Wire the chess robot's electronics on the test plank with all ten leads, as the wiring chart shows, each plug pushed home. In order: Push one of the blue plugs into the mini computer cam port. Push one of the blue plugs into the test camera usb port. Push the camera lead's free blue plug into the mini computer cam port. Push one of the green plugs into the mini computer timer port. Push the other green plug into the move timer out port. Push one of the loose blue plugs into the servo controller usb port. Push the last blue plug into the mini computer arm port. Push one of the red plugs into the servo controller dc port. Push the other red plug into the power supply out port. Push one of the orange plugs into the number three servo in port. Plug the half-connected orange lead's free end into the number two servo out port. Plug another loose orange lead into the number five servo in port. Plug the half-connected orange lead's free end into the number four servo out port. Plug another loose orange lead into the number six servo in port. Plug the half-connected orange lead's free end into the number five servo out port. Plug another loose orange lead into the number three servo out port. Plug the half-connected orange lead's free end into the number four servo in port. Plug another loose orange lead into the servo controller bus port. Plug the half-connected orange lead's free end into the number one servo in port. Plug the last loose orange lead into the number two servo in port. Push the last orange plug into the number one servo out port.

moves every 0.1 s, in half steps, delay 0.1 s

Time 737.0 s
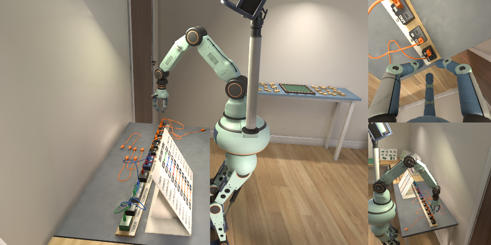C524 R468670682499600500458500591030t500477647i520512647m480511647e519546651

R506476501499506506500
R516458500499518513500
R539476501495536514500
R558504501489554515500
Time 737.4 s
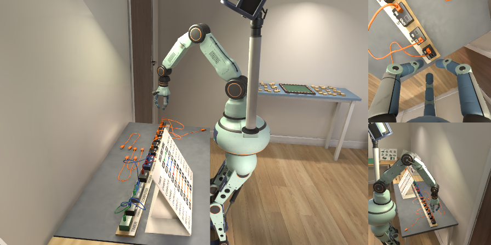C524 R472665682492600499471499596030t500477647i520512647m480511647e526540650

R560520502489562515500
R556520501491564512500
R553520500494564510500
R551520498498564509500
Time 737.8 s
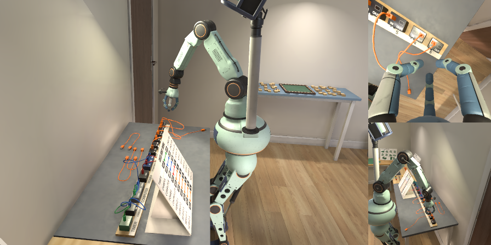C524 R484669682481598499519505598030t500477647i520512647m480511647e532536652

R549518499500564508500
R549518499503564505500
R549520499507564503500
R547520497510564500500
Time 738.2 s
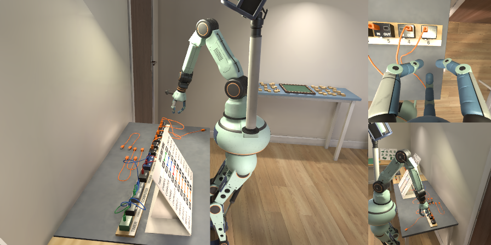C524 R494673682478597510562506578030t500477647i520512647m480511647e534534651

R551520498514564497500
R553520498515564494500
R553522498518564490500
R553524498520562487500
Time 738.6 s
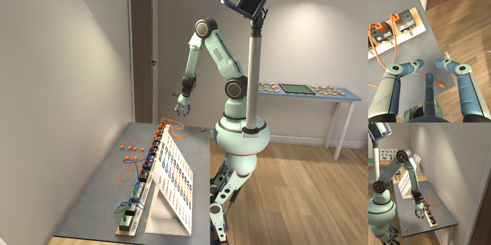C524 R505678683491595528592497539030t500477647i520512647m480511647e531535648

R552524496523560484500
R551522498524558482500
R551522498524558480500
R549524499524556480500
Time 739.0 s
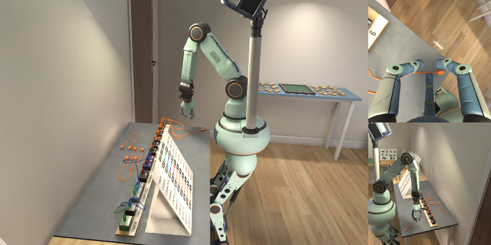C524 R517682683518589542598483494030t500477647i520512647m480511647e521542646

R551526500524558478500
R551526500522558478500
R551530500519558477500
R552536502517556477500
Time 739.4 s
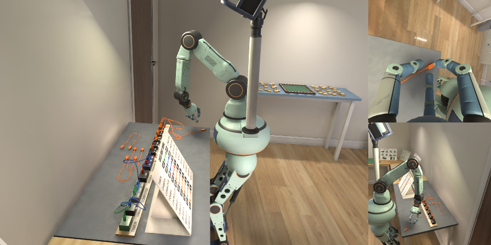C524 R530688683550577540582473449030t500477647i520512647m480511647e510555650

R533546502512538483500
R515550501505518488500
R504534499501506494500
hold
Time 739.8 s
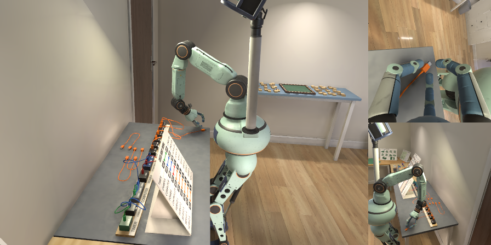C524 R535697683564569533567468433030t500477647i520512647m480511647e504568655

hold
hold
R511508493
R520516489500498500500
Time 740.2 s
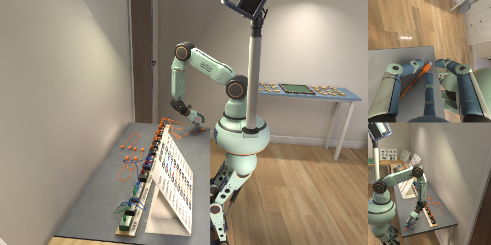C524 R536698682564569533568468433030t500477647i520512647m480511647e504569655

R517522492
R509524496
R503524497
R500520500
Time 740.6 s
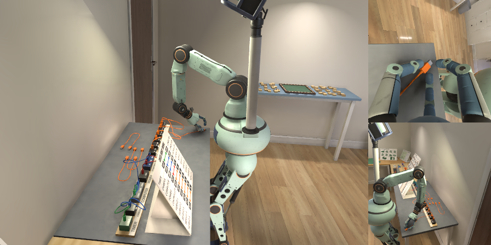C524 R538703681564569533568468434030t500477647i520512647m480511647e502573655

R500512500
hold
hold
R500502500
R498504500
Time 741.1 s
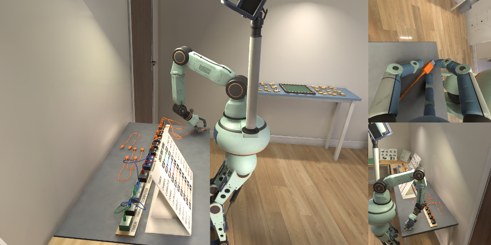C524 R538704681564569533568468434030t500477647i520512647m480511647e501575656

R498504500
Rm500499500
Rm499499500
hold
Rt500505500i496498500m503496500
R502504500
Rt500505500i496497500m504497500
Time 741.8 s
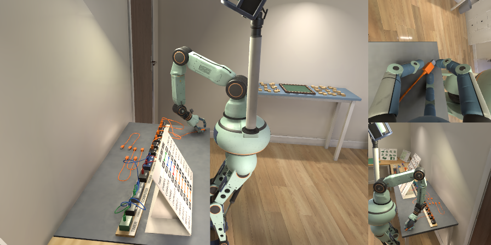C524 R538705681564569533568469434025t500480647i518511647m483511647e501575656

R500504500t500505500i496497500m504497500
Rt500503500i496497500m501498500
Rt500499500i495498500m499499500
Ri495498500
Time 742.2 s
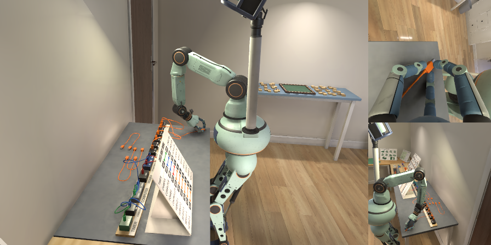C524 R538705681564569533568469434016t500485647i514508647m486510647e501576656

Ri495498500
Ri495497500
Ri495497500
Ri495497499
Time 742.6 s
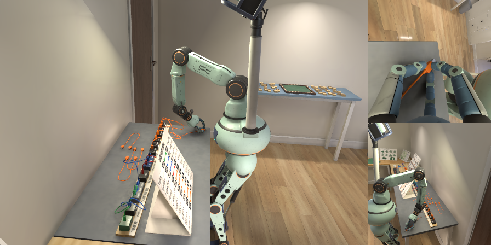C524 R538705681564569533568469434013t500484646i508505647m486510646e501576656

Rt500501499i498498498m501498499
Rt500504498i495497496m505495497
Rt500507497i492495494m509493495
hold
Ri493496496
hold
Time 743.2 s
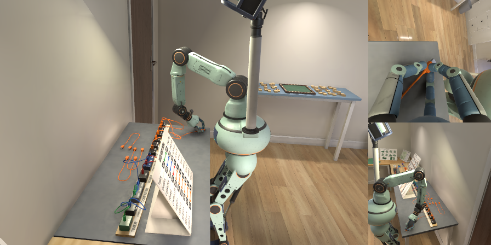C524 R538705681564569533568468434008t500485646i505503645m487509646e501576656

Rt500505498i495498497m506495497
R500500500t500502499i498499499m502498499
R500496500t500499500i501501500m499501500
Rt500497500i503502500m497501500
Rt500495500i505503501m496502500
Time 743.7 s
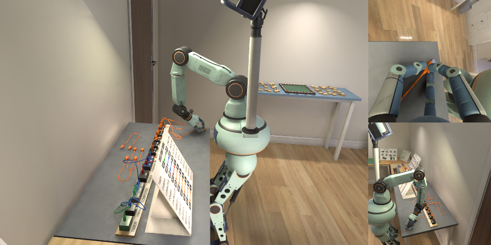C524 R538705681564569533568468434011t500483646i505503645m486510646e501575656

hold
Rt500499500i509505501m498500500
R502498501t500500501i509505500
R505496503i508504501
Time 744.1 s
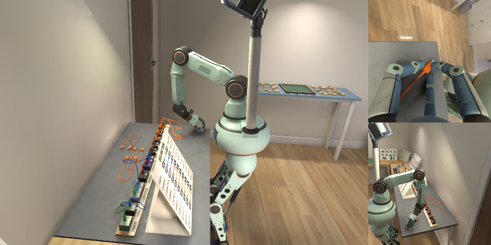C524 R538705681564569533568468434021t500480646i513508645m483511646e501575656

R504500501t500499500
R500506500t500499500i502501501
hold
R500502500i501501500
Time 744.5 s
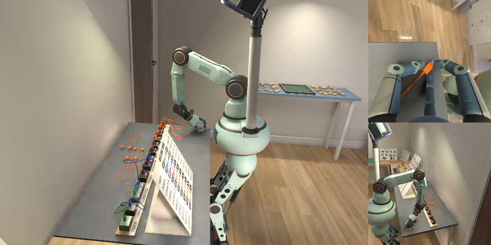C524 R539705681564569533568469434024t500480646i518510646m483511646e501575656

Rm499499501
Rm498499501
Rt500504501i496498500m502497501
Rm503497500
Rt500505500m503497500
Rt500506500i496498500m504497500
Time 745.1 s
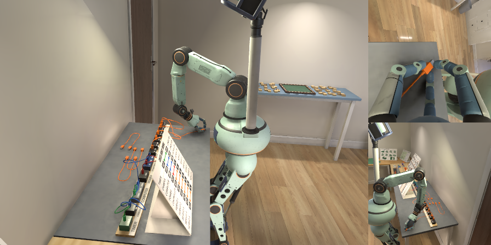C524 R539705681564569533568468434018t500484647i515509646m485510647e501575656

R500502500t500500499i496498500m500499500
Ri496498500
Rt500499499i496497500
Ri496497500
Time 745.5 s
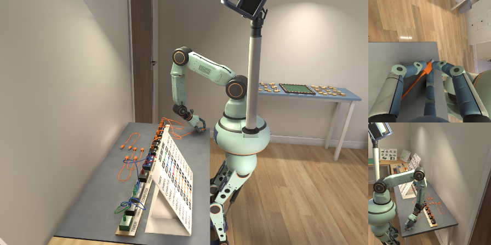C524 R539705681564569533568468434014t500484646i511506647m486510647e501576656

Ri496497500
Ri495497500
Ri495498500
Rt500503499i496498498m504496498
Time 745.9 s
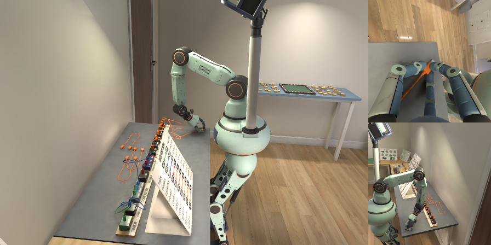C524 R539705681564569533568468434011t500484646i506503647m486510647e501576656

Rt500506498i494497495m508493496
Rt500508497i492496494m510493495
hold
Ri494497496
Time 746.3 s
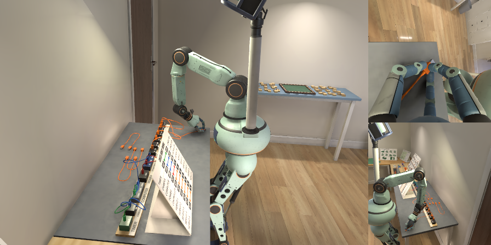C524 R539705681564569533568468434008t500485646i504503645m487509646e501576656

R500502500m508493495
hold
hold
hold
hold
Ri495497497
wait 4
R498474500499498506500i496497498m508492495
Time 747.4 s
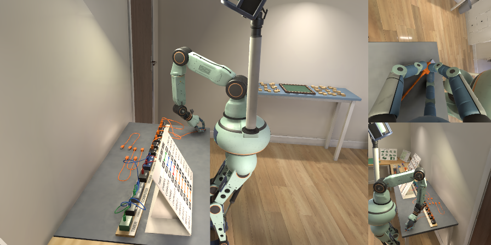C524 R539705681564569533568468434008t500485646i504503645m488509646e501576656

R493446497496492511500
R476440487488476519500t500505497i501500500m505494496
R457452475480462527500
R448466471472456531500m506493496
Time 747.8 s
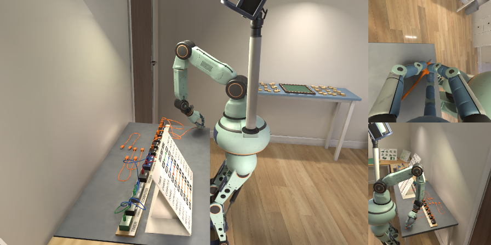C524 R535695679551578536579473445007t500485646i503502644m487509646e508558650

R446478472469456532500t500506497i499499500
R446482472465456533500t500507497m508492496
R446482474463458533500i498498499m508491495
R446482474463458533500
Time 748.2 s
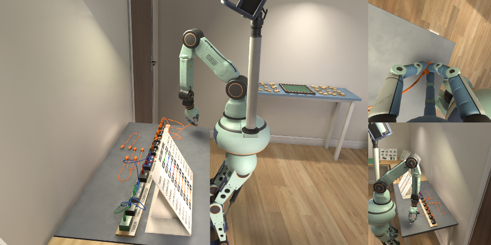C524 R522690672519594528597486481007t500485646i504502645m488509646e520544648

R445484476462458532500i498499499
R445484478460458530500t500508496
R446484480461456526500
R446484480462452523500
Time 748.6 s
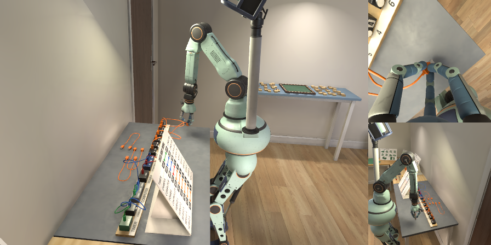C524 R510687666492600503599508514007t500485646i504501645m487509646e528539653

R448486479463448519500
R448488481467446516500
R451488483470444513500t500506497i494497496m509493495
R453488484474442510500
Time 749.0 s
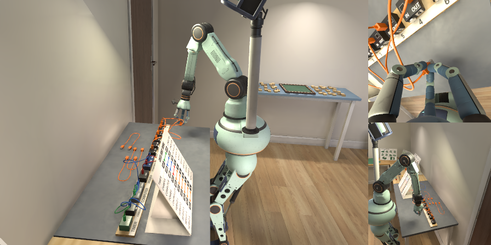C524 R499683660485595473584527547007t500485646i503502645m487509646e527542658

R453488484477440507500
R453490484480440503500
R451492485484438502500t500506498i496498498m508494496
R449492485489438498500t500504498i498499499m506495497
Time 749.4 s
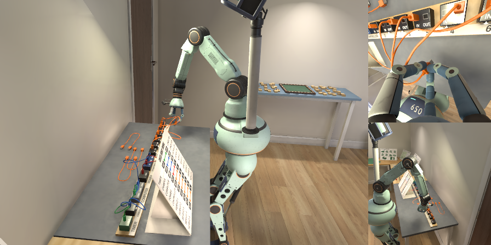C524 R489680656499589454555539574006t500485646i502501644m487509646e520549658

R449492485493438496500
R448494488495438495500t500505498
R446494488498438492500
R440496490504438491500
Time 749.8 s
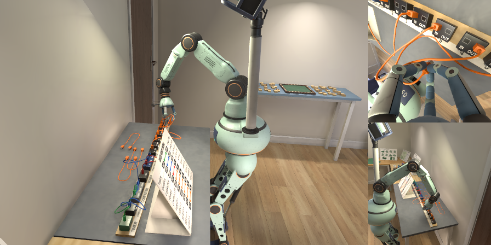C524 R479678653524586456516541590006t500484646i502501644m487509646e509558653

R434500491507436488500
R430510492509440486500t500506498i497498498m508494496
R433524493511446485500t500507497i496498497m509493495
R458544496509466488500i495498497
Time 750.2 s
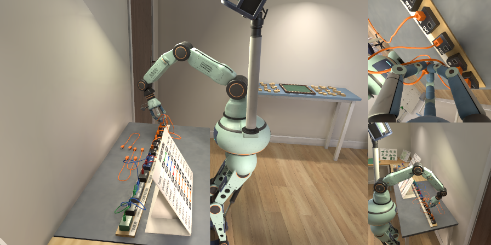C524 R465679652548585478478537590006t500485646i502501644m487509646e497574644

R485552497504486493500
R498536500t500507497
Rt500505498i498499500m506494497
hold
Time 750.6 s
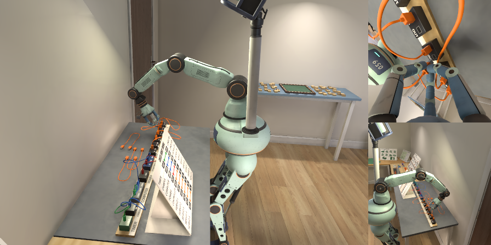C524 R461687652555582486470535589006t500485646i502501643m487509646e494583642

Ri498499499
R500502500m507494496
hold
hold
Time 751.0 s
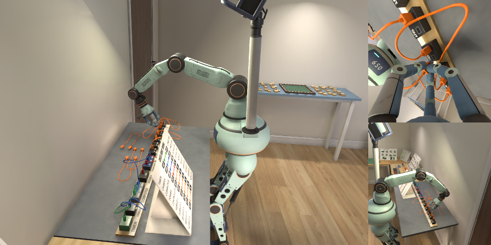C524 R462687652554583486470535589006t500485646i502501644m487509647e494583642

hold
hold
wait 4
R502510500503504497500
R503518497507506496500
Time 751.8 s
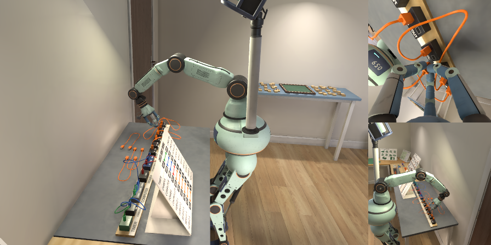C524 R462688652555582486471534589006t500485646i502501644m487509647e493584642

R501516498507504496500
R502510500
R500506500
R500504500
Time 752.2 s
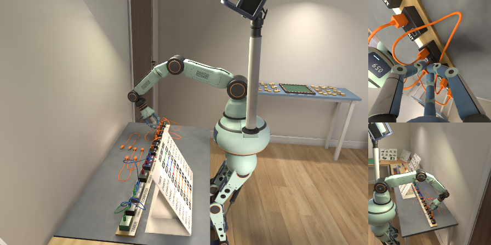C524 R462691652556582488473532591006t500485646i502501644m487509647e493586642

R500504500
R500504500
hold
R500502500
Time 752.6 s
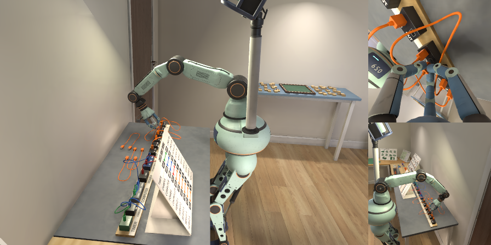C524 R462691652556582488473532591006t500485646i502501644m487509647e492586642

hold
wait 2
R500502500500500502500t500507497i496498498m508493495
R502504500501500504500t500510495i492496495m513491492
R502506501499500504500t500511495
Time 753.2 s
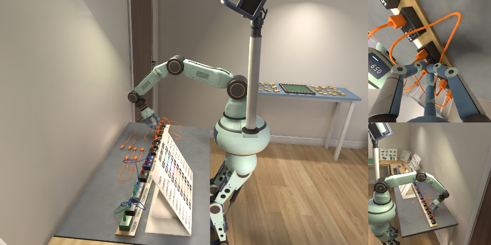C524 R462692652555583488473531591005t500485646i501501644m487509646e493586642

R502508501499500504500t500512494i490495493m515490491
R502508500t500514494i489494492m517489490
R504508499t500515492i487493490m518488488
Rt500515493
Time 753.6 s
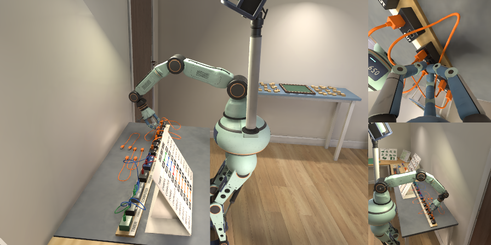C524 R462692652553584487472531591004t500486646i501500643m488509646e493585642

Ri487493491
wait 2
R504508499t500518490i484491487m522485485
R504510499i483491486m523485484
hold
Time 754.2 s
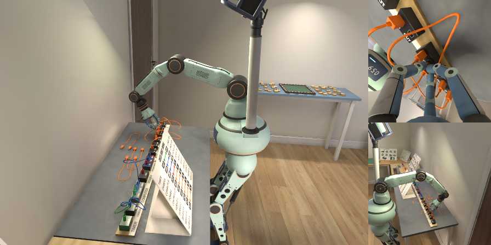C524 R462692652553584487472531591004t500486646i501500643m488509646e493585642

R504510499t500518490
R504512499
hold
hold
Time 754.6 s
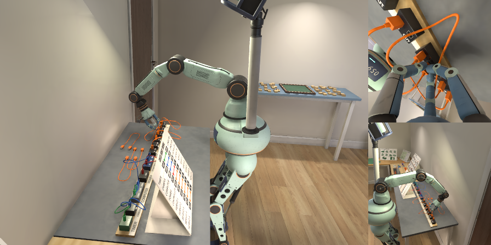C524 R462693652553584487472531591004t500486646i501500643m489509646e493585642

hold
R500500500
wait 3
R500500500
hold
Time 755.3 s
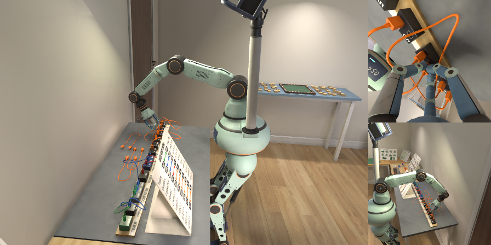C524 R461693652553584487472531591003t500486646i501500643m489509646e493585642

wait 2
Ri484491487m521485484
R504504501t500512494i492496493m514489490
R506508501t500501499i507504501m502496498
Rt500494501i516510504m494500501
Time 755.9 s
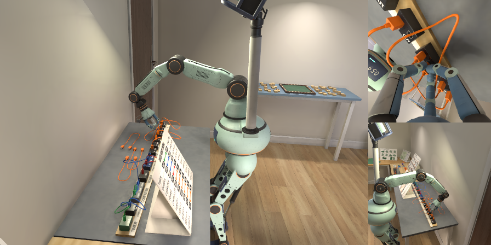C524 R462693652553584487472531591004t500486646i501500642m489509646e493585642

Rt500494501i518511505m493501501
Rt500494501m493501501
Rt500494501
Rt500493502i502501500m499500500
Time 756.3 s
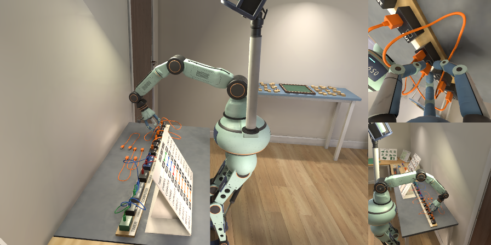C524 R462693652553584487472531591023t500483645i517511647m482510647e493586642

R501502498500500502500
R501494498501500506500t500493503
R503486495503500514500i500499500m501500500
R507478494506498525500t500493502
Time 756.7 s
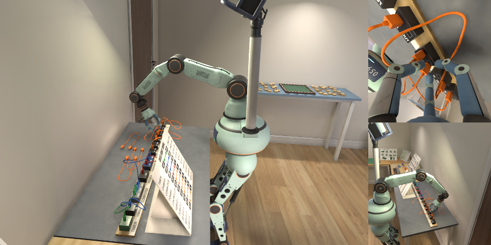C524 R462693652551585488471530591025t500481646i518511646m481510647e494581642

R507474494507496537500
R509476494509496545500
R513480495510496549500
R514484497510494549500t500501499i498499499m502498499
